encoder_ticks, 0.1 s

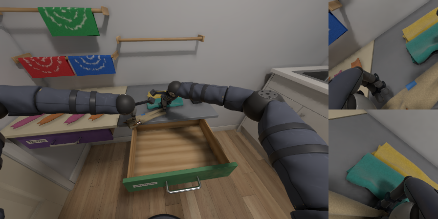R joints 96 15 -104 70 73 -51 54, 683 4 820, -2 9 -100, 97 23 0, 0, tips 14 36 125, 24 50 126, 7 49 126, -10 42 61, -22 40 55. L joints 109 38 -115 113 51 -78 104, 583 169 853, 17 4 -98, -93 -34 -17, 29, tips 15 -23 125, 23 -72 127, 6 -63 123, -10 -40 66, -21 -39 60. Torso joints 534. Base. Head 0 39. Camera 136 0 1257, 78 0 -63, 0 -100 0
3135,2214,869,2847,2883,1468,2657,0,14,36,125,24,50,126,7,49,126,-10,42,61,-22,40,55,3293,2475,737,3332,2629,1166,3232,29,15,-23,125,23,-72,127,6,-63,123,-10,-40,66,-21,-39,60,534,0,0,2048,2047,2492

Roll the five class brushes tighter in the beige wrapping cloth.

3135,2214,869,2847,2883,1469,2657,0,15,45,123,23,46,125,6,45,124,-10,42,61,-22,40,55,3293,2476,737,3332,2629,1166,3232,61,15,10,124,17,-100,126,5,-42,81,-10,-40,66,-21,-39,59,534,0,0,2048,2047,2492
